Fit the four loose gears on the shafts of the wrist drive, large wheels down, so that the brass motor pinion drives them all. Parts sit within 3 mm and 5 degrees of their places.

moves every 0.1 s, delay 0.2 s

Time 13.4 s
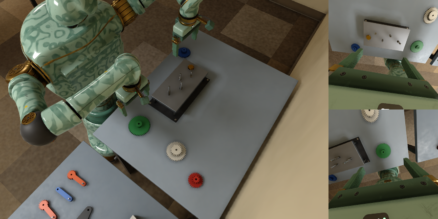C562 R472689353500600500434500425110e417637307 L520672412500600500433500425110e520632483

hold
B499500504
B496501516
L499499501 B493501532
B489501547
R499499502 B486501559
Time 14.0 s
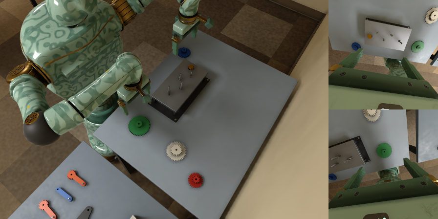C562 R474689357500600500437500422110e421637309 L519672418500600500437500422110e517632489

B484501568
B484501573
B484502574
L500500500 B484502570
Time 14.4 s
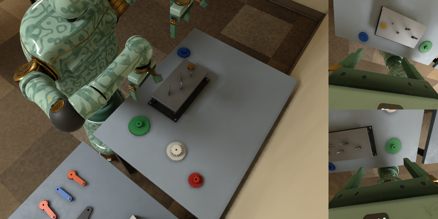C562 R481688377500600500453500412110e438637319 L514671445500600500452500412110e498632514

B485501563
B488501552
B491501539
B495501523
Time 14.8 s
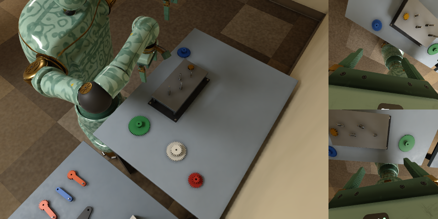C562 R484688398500600499470500405110e452637333 L504671471500600499469500405110e476633536

hold
hold
hold
hold
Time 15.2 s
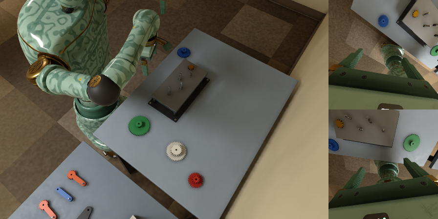C562 R484689402500600500474500403110e455637336 L501672476500600500473500404110e471633540

hold
R501500495500501500500 L502505500
R504500487500503500500 L505513500500500500490
R509500476500507500500 L510526500500501500500
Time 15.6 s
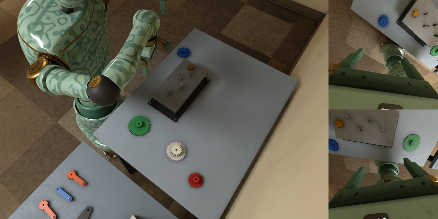C562 R484689401500600500474500404110e455637336 L502672476500600500473500404110e471633540

R513499466500510500500 L514537500500501500484
R516499458500512500500 L517546500500502500500
R517499453500513500500 L519549500500502500491
R518499451500513500500 L520551500
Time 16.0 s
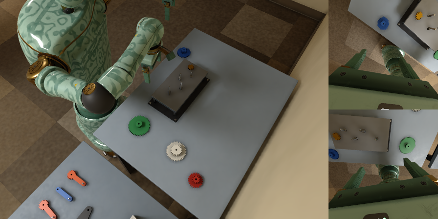C562 R489689388500600500461500408110e450638328 L507686475500600500472500404092e475640540

R518499450500513500500 L520551500500501499491
R518499451499513499500 L520551500500502499500
R518499452499513499500 L520551501500502499492
R518500452500513500500 L520551501500502499500
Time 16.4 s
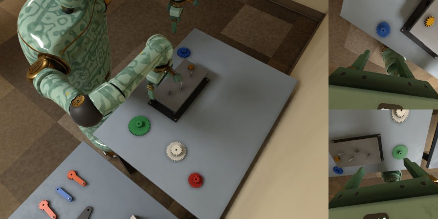C562 R498688365500600500443500418110e444639319 L517711475499600500469500405066e481650538

R518500454500513500500 L519549500500502499494
R515499459499511500500 L517544500
R512499467499509500500 L514536500499501499500
R508499478500506499500 L510525500
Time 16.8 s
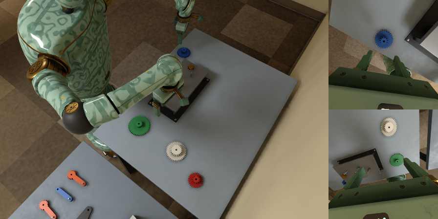C562 R505689347499600500430500429110e440640315 L525730475499600500467500406060e485660535

R505500486500504499500 L506515500500501499500
R502499493 L503507500
R500499498499501500500 L501502500500500500497
L500499501500500500497
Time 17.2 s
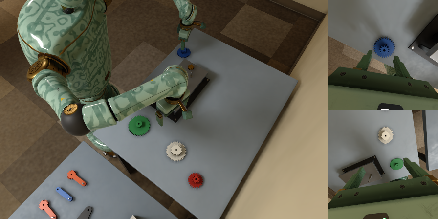C562 R507689341500600501426501433110e440640315 L527736475500600500466500406060e487664533

hold
L499499500
hold
hold
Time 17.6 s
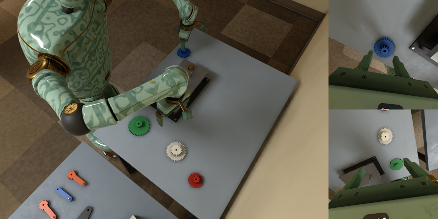C562 R507689341500600500426500433110e440640315 L528736475500600500466500406057e487664533

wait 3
L499499500
R499499501
L499499501
hold
hold
L500503499
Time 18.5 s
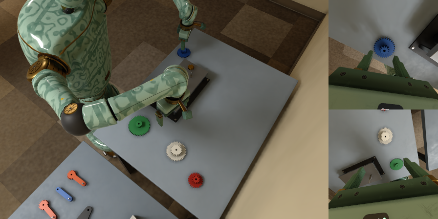C562 R507688342500600500426500433110e440640315 L527736475500600500466500406057e487664533

L500508499
L500515498
L500520498
L500520499
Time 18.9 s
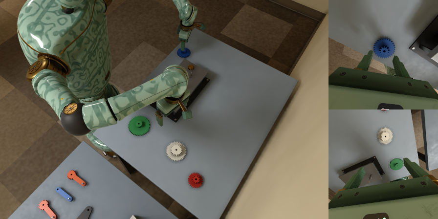C562 R507688342500600500426500433110e440640315 L527738475500600500466500406057e487665532

L500518500
L500513500
L499509500
L499504500
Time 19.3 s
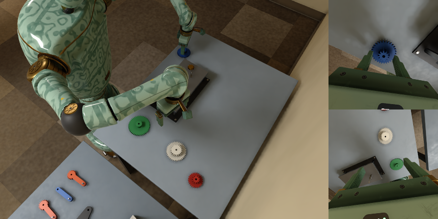C562 R507688342500600500426500433110e440640315 L528747475499600500466500406057e488669531

hold
L500500500
hold
L500499500500500500460
L499499500500500500460
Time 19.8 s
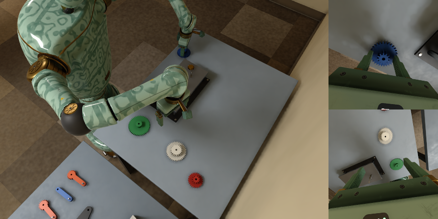C562 R507688342500600500426500433110e440640315 L528748475500600500466500406057e488670530

L499499500500500499460
L500500500500500499490
L500500500500499500490
L500500500500499500490
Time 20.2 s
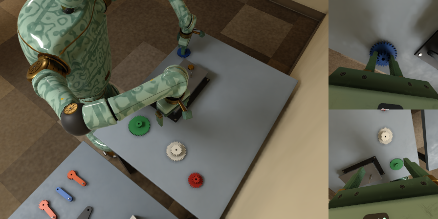C562 R507688342500600500426500433110e440640315 L528748474500600500466500406032e488669531

L499500500500500500500
hold
hold
hold
hold
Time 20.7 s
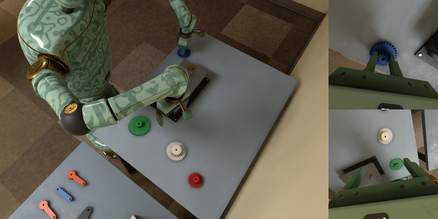C562 R507688342500600500426500433110e440640315 L528748474500600500466500406032e488669530

L500494500
L500486500
L500473497499501500500e499485502
L500464491500502500500
L502459480500504500500
L503459471500506500500
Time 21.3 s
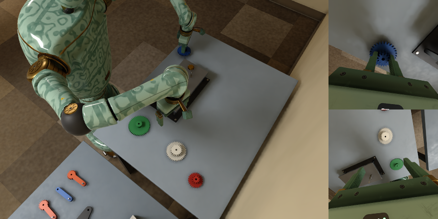C562 R507688342500600500426500433110e440640315 L528738473500600500465500406032e488664531

L503459465500507500500
L503460463500508500500
L503464460500508500500
L503470457500508500500
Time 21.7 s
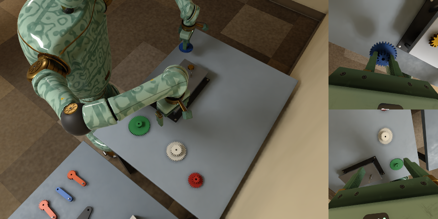C562 R507688342500600500426500433110e440640315 L529722460500600500456500410032e493656522

L503480453500508500500
L504489449500508500500
L504495448499508500500
L503499449499507500500
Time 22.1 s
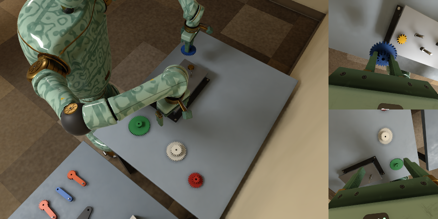C562 R507688342500600500426500433110e440640315 L530713443500600500447500415032e498652505

L503501456499507499500
L502503464500506499500
L502504476500504499500
L501505487499502499500
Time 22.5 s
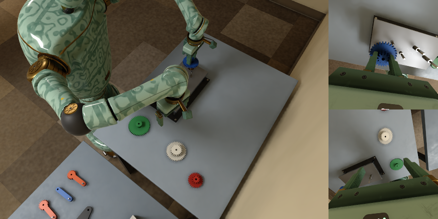C562 R507688341500600500426500433110e440640315 L532713423500600500439500421032e500653487

L500503495499501500500
hold
hold
L501505499
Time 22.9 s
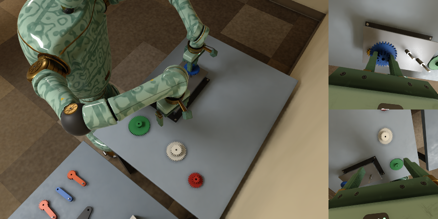C562 R507688342500600500426500433110e440640315 L532714418500600500436500423032e500655483

L502510499
L501512499501501499500
L500510500
L499511500
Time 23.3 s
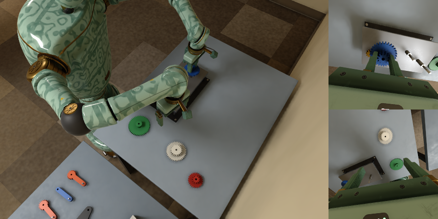C562 R507688342500600500426500433110e440640315 L533717418500600500436500423032e501657482

L500513500
L500515500
L499515500
L499513500
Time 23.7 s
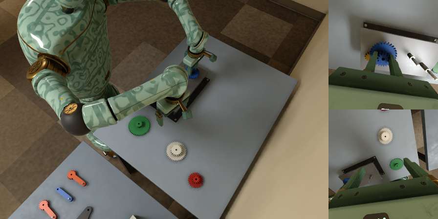C562 R507688342500600500426500433110e440640315 L533722418500600501436501423032e501660482

L499509500
L499505501
hold
hold
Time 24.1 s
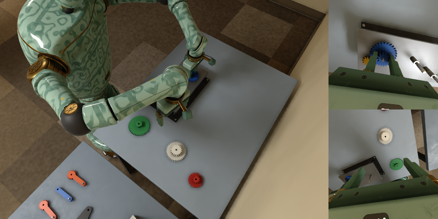C562 R507688342500600500426500433110e440640315 L533727418501600501436501423032e501662482

L500501500500500501514
hold
L499500500
hold
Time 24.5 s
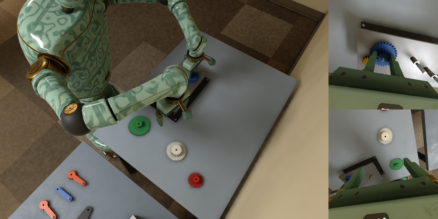C562 R507688342500600500426500433110e440640315 L533728418500600501436500423046e501663482

hold
hold
R500504498 L500493500
R501511496500499500493 L499486502
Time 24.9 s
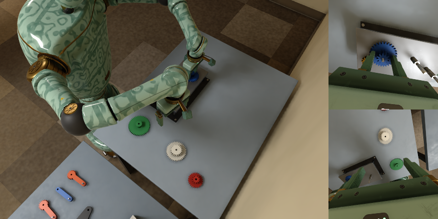C562 R507688342500600500426500433110e440640315 L533728418500600501436500423046e501663482

R502522493 L496476507
R503532490500499500487 L493470516e498477520
R504540487 L487473530
R505544485500499500480 L480483542500500500500
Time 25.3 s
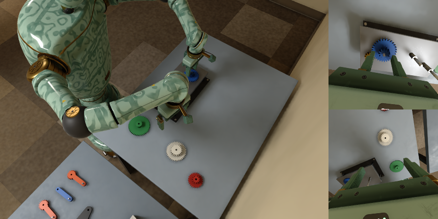C562 R508697339500600500427500432110e440644313 L531719421500600500436500423046e501657486

R505547484500499499500 L477489549
R505547484500498499493 L476490550
R504546484 L476490549
R504545485500498500496 L476490550
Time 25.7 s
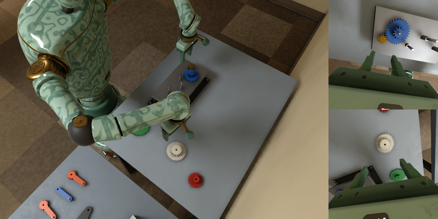C562 R510719331500600500428500430083e441654311 L522713442501600500436501423046e497651507

R504539487 L477490550
R504531490 L477490549
R502521493 L479491543
R501512496 L482493536
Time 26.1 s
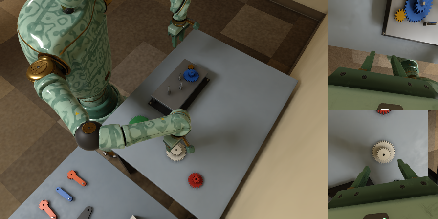C562 R511733327499600500429500429079e443663311 L514710459501600500436501423046e488650527

R500505498 L488495525
L492497516500500501500
hold
R500499500
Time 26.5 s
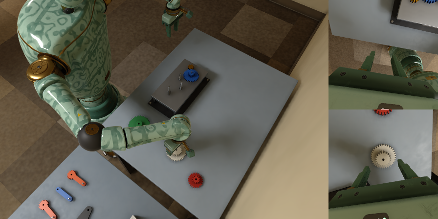C562 R512736326500600500429500429079e443665312 L508707470501600500436500423046e481651538

L500500501
hold
R499500500
R499503500500499499500
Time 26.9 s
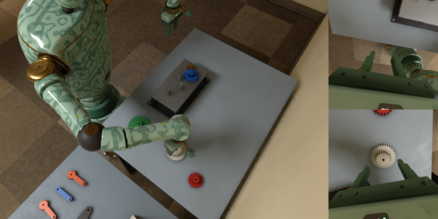C562 R512736325500600500429500429079e443665312 L508707471500600500436500423046e481651538

R500509499
R500515499500499500500
R500520499
R500521499
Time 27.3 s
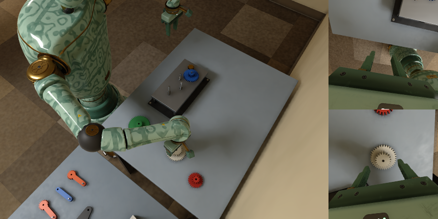C562 R512740325500600500430500429079e443667312 L508707471500600500436500423046e481651538

R500519499
R500514500
R500509500
R499504500
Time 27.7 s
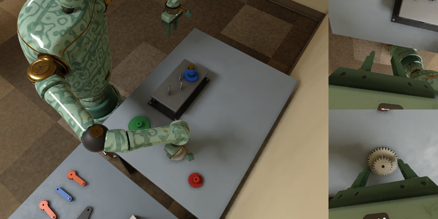C562 R512748325500600500430500428079e444672313 L508707471500600500436500423046e481651538

R499501500
hold
hold
R500499500500500500460
R500499500500500500460
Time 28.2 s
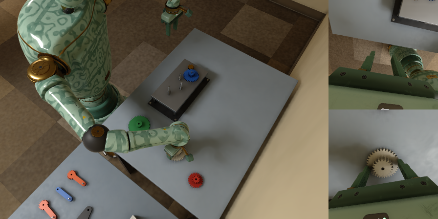C562 R512749325500600500430500428079e444672313 L508707471500600500436500423046e481651538

R500499500500500500460
R499500500500500500460
R499499500500500500490
R499499500500500500490
R500499500500500500490
hold
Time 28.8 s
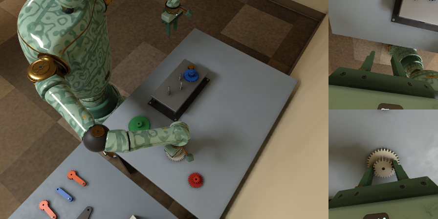C562 R512749325500600500430500428053e444672313 L508707471500600500436500423046e481651538

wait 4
R499494500
R499486501
R500473506500499500500
R500464513
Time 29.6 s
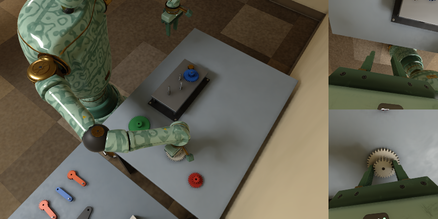C562 R512747325500600500430500428053e444671313 L508707471500600500436500423046e481651538

R501463526500497500500
R502467538500496500500
R503469545500495500500
R503469545500495500500
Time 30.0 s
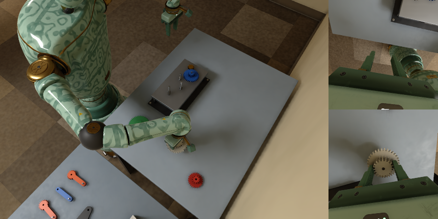C562 R513733335500600500433500426053e445663314 L508707471500600500436500423046e481651538

R502470545500495500500
R502470546501496500500
R502471545501496501500
R503470545500495500500
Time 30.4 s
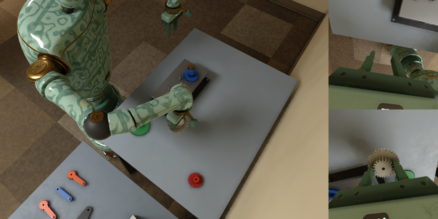C562 R514721353500600500438500422053e450656320 L508707471500600500436500423046e481651538

R503471546500495500500e516489525
R502474547500495500500e515489527
R502479549500495500500e516490531
R503484552500495500500
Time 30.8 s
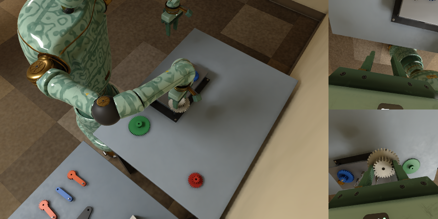C562 R516709372500600500443500418053e457651331 L508707471500600500436500423046e481651538

R503491553501496500500
R503496553501496500500
R503500552500495499500
R503503551500495499500
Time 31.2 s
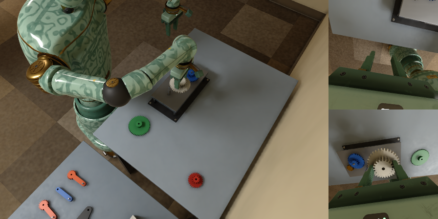C562 R517705397499600500449500414053e464648346 L508707471500600500436500423046e481651538

R503510541500496500500
R502516529501496500500
R501517516501497499500
R500512506501498499500
